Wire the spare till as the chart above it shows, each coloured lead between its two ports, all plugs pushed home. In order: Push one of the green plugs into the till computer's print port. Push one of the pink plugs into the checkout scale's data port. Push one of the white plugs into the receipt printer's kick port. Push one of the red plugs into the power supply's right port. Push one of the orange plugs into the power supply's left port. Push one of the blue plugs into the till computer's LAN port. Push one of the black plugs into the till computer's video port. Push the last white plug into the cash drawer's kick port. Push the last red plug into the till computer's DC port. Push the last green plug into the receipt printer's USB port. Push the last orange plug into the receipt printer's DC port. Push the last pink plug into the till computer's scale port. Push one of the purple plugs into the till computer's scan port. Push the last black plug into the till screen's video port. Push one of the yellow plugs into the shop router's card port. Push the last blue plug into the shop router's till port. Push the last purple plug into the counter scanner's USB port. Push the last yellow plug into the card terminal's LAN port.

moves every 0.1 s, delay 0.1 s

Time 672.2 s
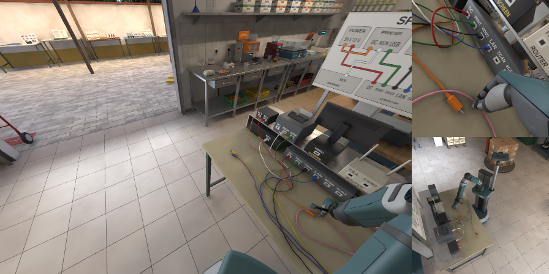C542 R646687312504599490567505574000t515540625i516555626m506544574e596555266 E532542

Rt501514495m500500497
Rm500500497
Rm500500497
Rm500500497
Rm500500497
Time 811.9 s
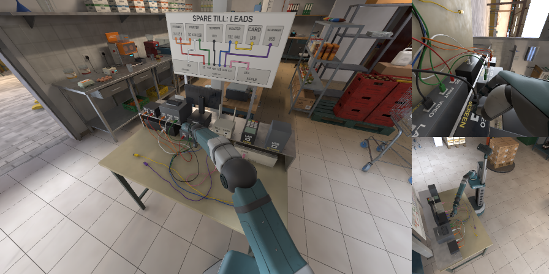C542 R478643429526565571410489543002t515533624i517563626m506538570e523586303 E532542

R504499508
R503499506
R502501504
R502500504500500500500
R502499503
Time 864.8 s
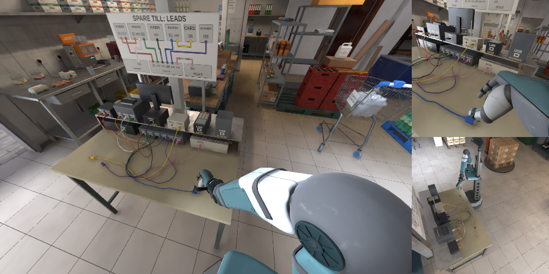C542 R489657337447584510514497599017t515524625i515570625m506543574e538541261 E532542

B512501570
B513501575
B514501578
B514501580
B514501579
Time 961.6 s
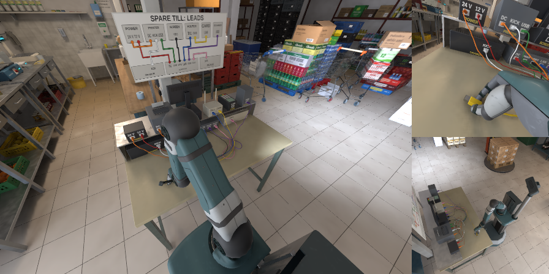C542 R444688358456590494486500599003t515533624i516558625m507545564e484555320 E466542

R502503502499512514500
R502504502500511515500
R501504502501510516500
R501504502501510516500
R502505502501509517500
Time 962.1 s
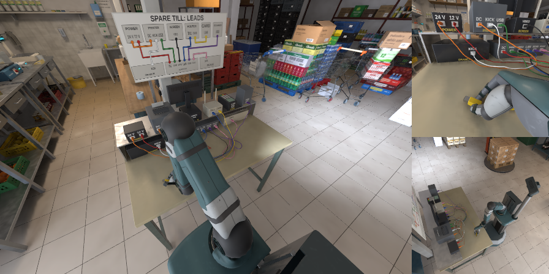C542 R444688359433574504506500600003t516533624i516558625m507545563e481562327 E466542

R502505502502508517500
R501505502502508518500
R501505502502506517500
R501504502502505513500
R500504502502503511500
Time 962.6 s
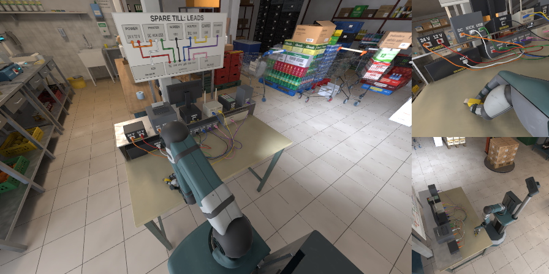C542 R444689361416551517520501598003t517533624i516557625m507545563e475576335 E466542

R500503502501503510500
R500503501501502508500
R500502501t499512496i502491497m500500499
hold
hold
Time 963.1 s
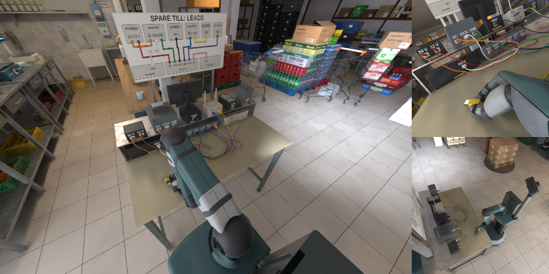C542 R444689361410539521524502597004t516533624i516557625m507545563e472585339 E466542

hold
Rt500519493i502484494m500500501
Rt501524491i503479491
hold
Rt501524490
Ri502478490m500500499
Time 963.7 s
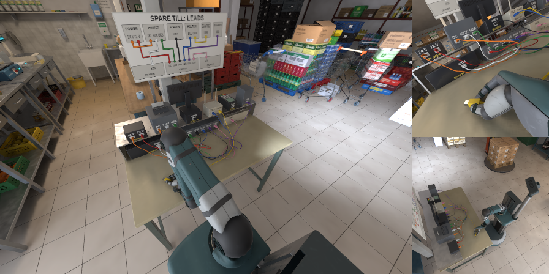C542 R444689361410539521524502597003t516534624i518557625m507545563e472585339 E466542

hold
hold
Rt501523491m499498503
hold
Rm499498503
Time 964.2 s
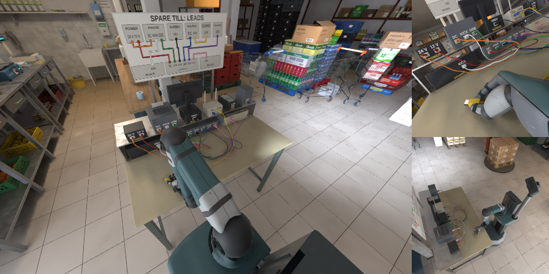C542 R444689361410539521524502597002t516534624i517558625m506545563e472585339 E466542

Rm500498503
Rm500498502
Rm500498502
Rm500497502
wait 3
R500500500
R500494500
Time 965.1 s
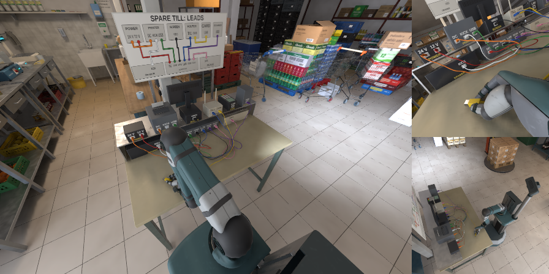C542 R444689361411539521524502597000t516534624i517558625m506539569e472585339 E466542

R500488500
R500480500500500500500
R500475502
R500470510500501500500
R500468520500503499500
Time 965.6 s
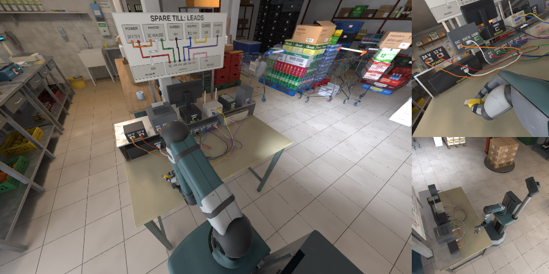C542 R444680362411540521524502597000t515534624i517558625m506539569e475576335 E466542

R508469528500505498500
R519473533501507497500
R529478534501509496500
R535483533500510496500
R538485530500510496500
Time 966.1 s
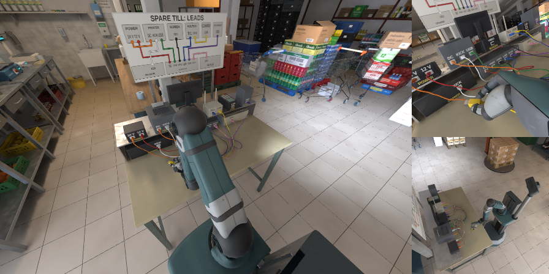C542 R452666378416544532536500593000t515534624i517558625m506539569e489559329 E466542

R540486528500510496500
R543487525500510496500
R545487522500510496500
R546487521500510495500
R547487520499510496500
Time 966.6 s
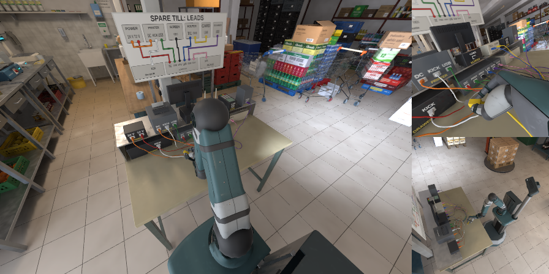C542 R474659391426550546552497585000t515534624i517558625m506539569e503551325 E466542

R547487517499510496500
R548486513499510496500
R549485511499510496500
R550485511498511497500
R549485509498511497500
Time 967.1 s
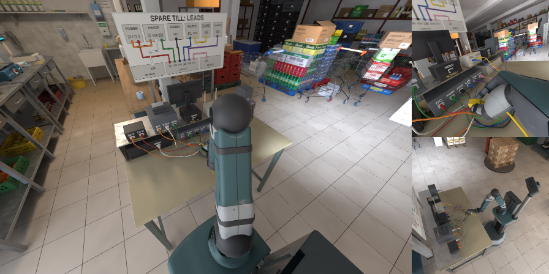C542 R499652399440555557566495575000t515534624i517558625m506539569e515544318 E466542

R548485507498510497500
R547486513498510498500
R544486520498509499500
R539488521498508499500
R534490518499507499500
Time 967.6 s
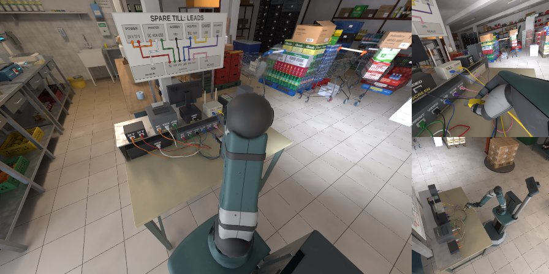C542 R522644407452559565578495562000t514534624i517558625m506539569e522541310 E466542

R528491514499505500500
R521493511499504500500
R513496506
hold
hold
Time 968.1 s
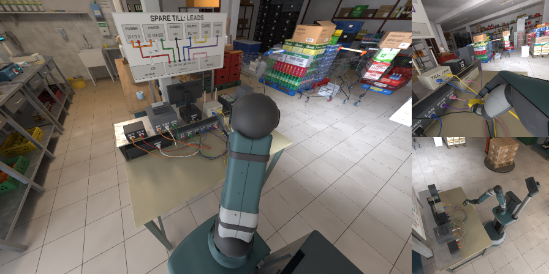C542 R533641413457560567582496557000t514534624i517558625m506539569e525541310 E466542

hold
R501500500500500500500 B501500501
B510500501
B525500500
B540500494
R498502503 B548499490
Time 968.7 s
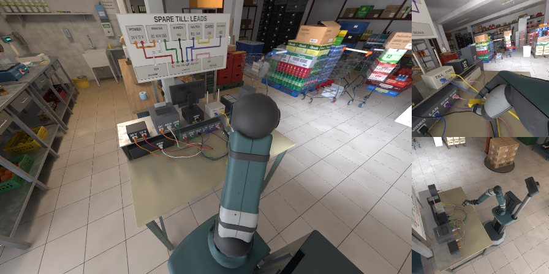C542 R533640413457560567582496557000t514534624i517558625m506539569e524541311 E466542

B549499491
B542499493
B528499494
hold
hold
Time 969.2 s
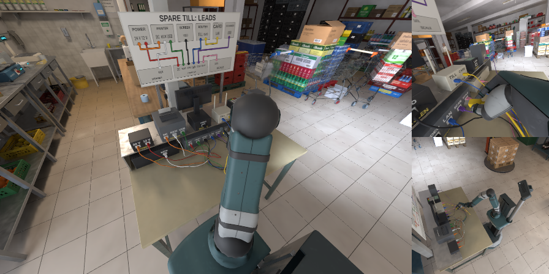C542 R534641412457561567582496557000t514534624i517558625m506539569e526541309 E466542

hold
hold
hold
hold
hold
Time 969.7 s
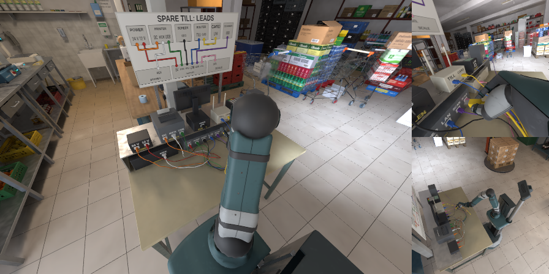C542 R534641413457561567582496557000t514534624i517558625m506539569e525541310 E466542

hold
hold
hold
R513500502500503500500 B500500500
R527500505500505500500
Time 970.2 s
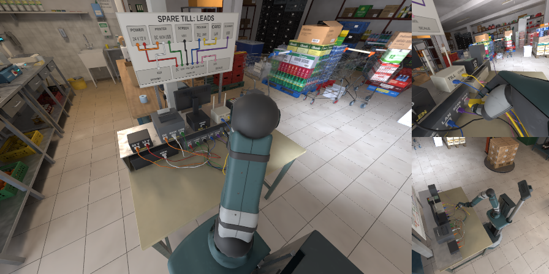C542 R533641413457560567582496557000t514534624i517558625m506539569e525541310 E466542

R539500507500507500500
R547500508500509499500
R551500510500509499500
R551500514500509500500
R550500521500508500500
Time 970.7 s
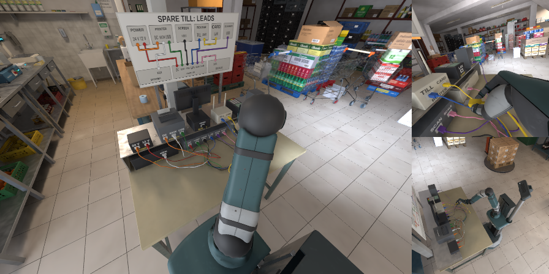C542 R554641417466561572589496546000t514534624i517558625m506539569e531543313 E466542

R547500526500507500500
R543500532500505500500
R539499537501504500500
R534500542501503500500
R530500545
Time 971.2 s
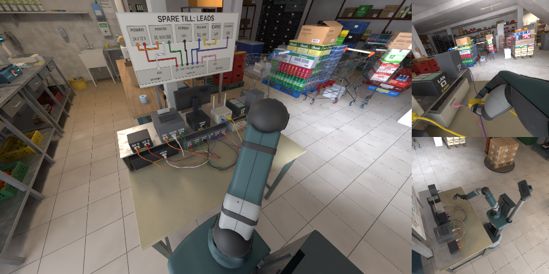C542 R577641432474560575593496536000t514534624i517558625m506539569e540551323 E466542

R524501547
R517502547501500501500
R506504542501499501500
R497505534501498501500
R492504526501498501500
